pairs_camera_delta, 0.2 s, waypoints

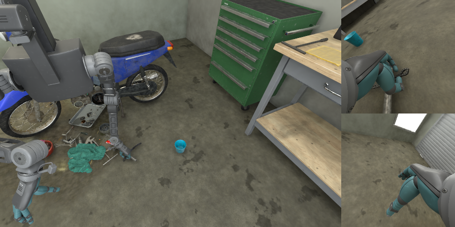R -470 336 632, 10 67 73, -45 69 -57, 96, tips 15 -12 123, 21 106 124, 4 106 125, -13 107 122. L -395 389 1492, -16 76 63, -95 -29 10, 9, tips 18 -30 107, 18 -64 108, 7 -44 70, -10 -41 62. Base. Camera 1370, 0 -70 -72

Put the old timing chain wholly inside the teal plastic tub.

R: position x=+0 y=+0 z=+0 | L: position x=-1 y=+0 z=+0 grip=-1 thumb thumb_x=+0 thumb_y=+0 thumb_z=+0 index index_x=+0 index_y=+0 index_z=+0 middle middle_x=+0 middle_y=+0 middle_z=+3 ring ring_x=+0 ring_y=+1 ring_z=+4 | base forward=+0 left=+0 turn_left=+0.0
